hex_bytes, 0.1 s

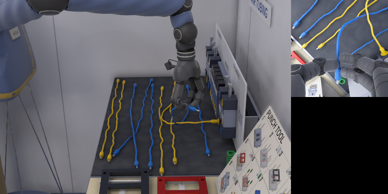R 125 647 1376, 3 100 -3, 68 0 74, 1, tips 0 -14 159, 15 8 160, -15 13 159. Base. Camera 821, -1 40 92, 100 3 0

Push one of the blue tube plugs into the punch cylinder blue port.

83E8447CA7F67FB71CFFF800800800800800800800800800800800800
